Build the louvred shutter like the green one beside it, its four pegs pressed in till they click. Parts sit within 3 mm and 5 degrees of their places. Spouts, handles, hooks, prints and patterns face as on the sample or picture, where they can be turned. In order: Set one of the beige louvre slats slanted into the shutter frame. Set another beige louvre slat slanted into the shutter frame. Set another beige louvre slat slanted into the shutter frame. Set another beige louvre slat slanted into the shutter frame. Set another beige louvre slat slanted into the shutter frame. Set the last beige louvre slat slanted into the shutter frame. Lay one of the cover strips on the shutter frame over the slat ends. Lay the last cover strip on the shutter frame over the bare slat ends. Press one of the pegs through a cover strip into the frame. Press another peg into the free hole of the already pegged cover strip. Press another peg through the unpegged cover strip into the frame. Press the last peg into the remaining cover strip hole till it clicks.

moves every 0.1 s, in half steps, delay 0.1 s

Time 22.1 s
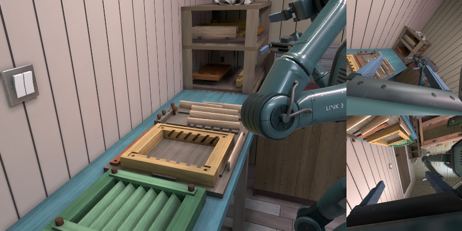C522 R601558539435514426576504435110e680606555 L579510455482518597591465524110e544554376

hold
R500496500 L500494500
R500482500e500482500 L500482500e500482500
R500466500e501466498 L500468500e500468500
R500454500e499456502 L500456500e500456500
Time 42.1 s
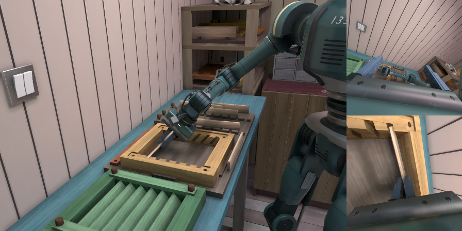C522 R486623477438577515428437530008e553581535 L568489426425518564556465575110e590533342

hold
hold
R503496499
R515482494
R529466493498502499500
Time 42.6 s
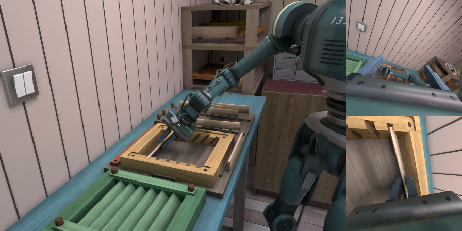C522 R487623477438577515428437530015e553581536 L568489426425518564556465575110e590533342

R544458503494512499500e501496512
R554460518488524498512
R553472529483530498500
R544486536483532498500
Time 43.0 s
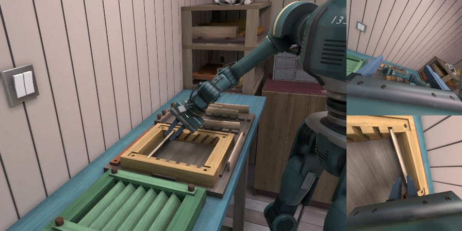C522 R497614478441579517432440542020e555581539 L568489426425518564556465575110e590533342

R539494537483532498500
R538496539481532497500
R537496541481532497500
R535496540481532497500
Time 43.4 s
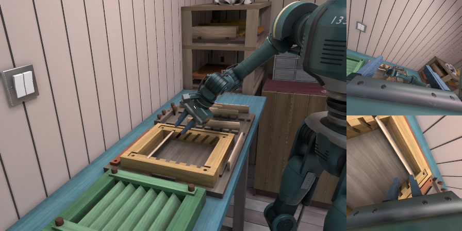C522 R506612487447582519444448565027e561585544 L568489426425518564556465575110e590533342

R536498538483532498500
R538498539483534498500
R538496539483534498500
R536496538483532498500
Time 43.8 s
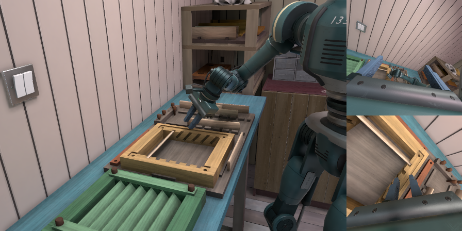C522 R514611495453586521462459583027e568587550 L568489426425518564556465575110e590533342

R536496538482530499500
R536496538480532498500
R536498538481532497500e533502527
R536498538483532498500
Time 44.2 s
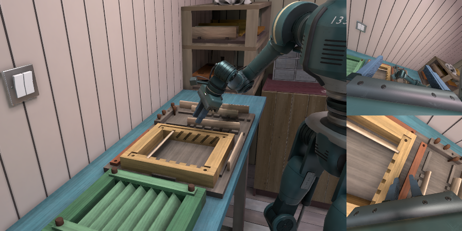C522 R522610503459589519484472595027e576589556 L568489426425518564556465575110e590533342

R536496538483532498500
R536496538481532497500
R536498538483532498500e541498529
R536498538483532498500e536482542
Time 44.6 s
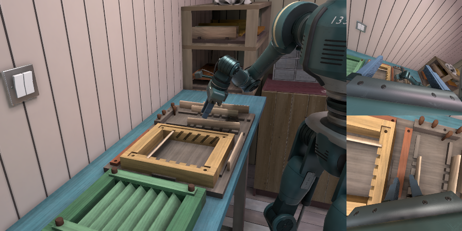C522 R530609512465592516507485599027e585589562 L568489426425518564556465575110e590533342

R534502534483530498500e534470550
R530508532485526499500e535468549
R524518527488520498500e538478534
R517524518492516498500e535490519
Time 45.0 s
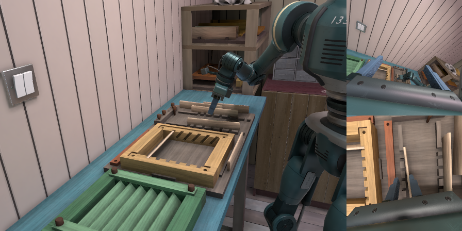C522 R537610519469594513528496596027e593584572 L568489426425518564556465575110e590533342

R509522509
R503514504
R500506500500500500500
hold
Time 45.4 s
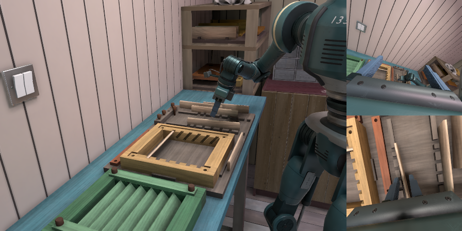C522 R539614521471595512533499594027e596583573 L568489426425518564556465575110e590533342

hold
hold
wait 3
R500516496500498500500
R499532493
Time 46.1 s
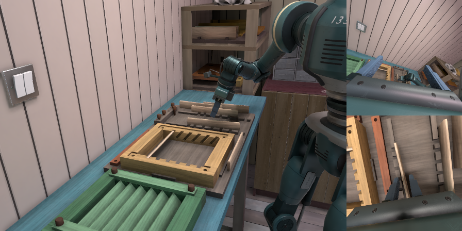C522 R539615520471595511533499594027e597583573 L568489426425518564556465575110e590533342

R500536496
R501530498
R501520498
R500510500
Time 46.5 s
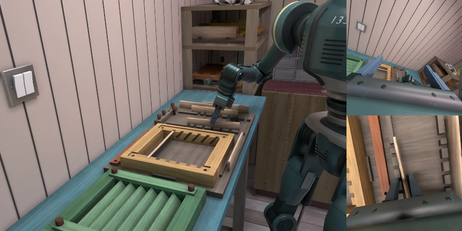C522 R539621520471595511533499595027e599584572 L568489426425518564556465575110e590533342

R500504500
hold
hold
R500500500500498500473
hold
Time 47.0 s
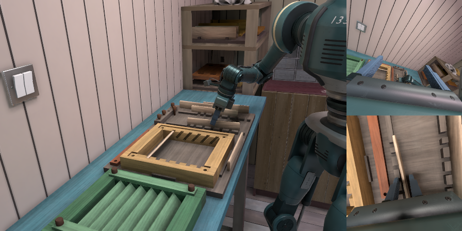C522 R539622520471595511533499595027e599585572 L568489426425518564556465575110e590533342

hold
hold
hold
hold
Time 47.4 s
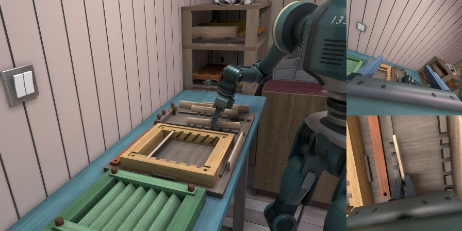C522 R539622520470595511532499595008e599584572 L568489426425518564556465575110e590533342

R500496500
R500476500
R498452499
R495432493502496501500e457494495
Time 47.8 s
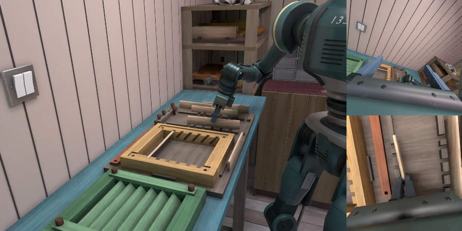C522 R539619520470595511532499595008e599584572 L568489426425518564556465575110e590533342

R488422484506490501500e430478503
R480444473512480504500e423472499
R473472465515472506500e431478492
R471490461515468506500
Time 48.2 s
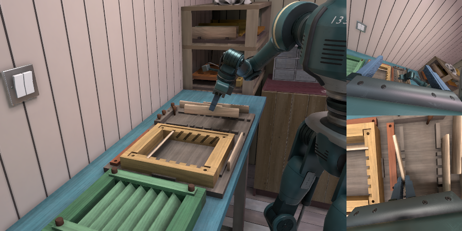C522 R536606515467593514521493598008e586580572 L568489426425518564556465575110e590533342

R469496460514466508500
R472500460514466508500
R472502460515468506500
R472502460515470506500
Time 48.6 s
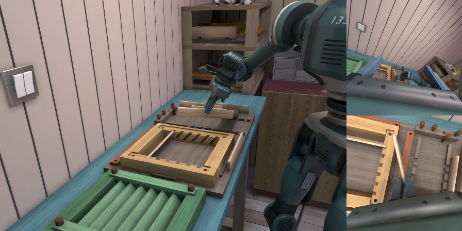C522 R530605507459590514497483598008e576580567 L568489426425518564556465575110e590533342

R469500460516468509500
R471500461516468509500
R472500460514468508500
R472500460515468506500
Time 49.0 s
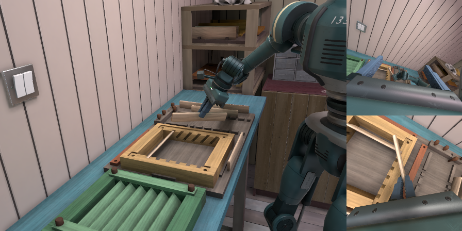C522 R523606498451586514475471592008e569581560 L568489426425518564556465575110e590533342

R472500460515468506500
R472500460514468508500
R471500457514468508500
R470500459517468507500
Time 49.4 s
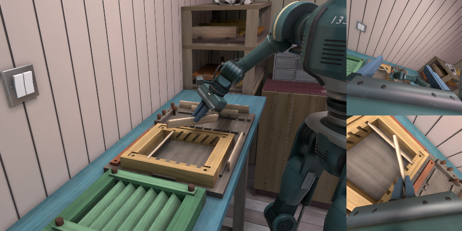C522 R516606488443581510453458578008e562580554 L568489426425518564556465575110e590533342

R472500460517468507500
R472500460514468508500
R475500459514468508500
R473500458515468506500
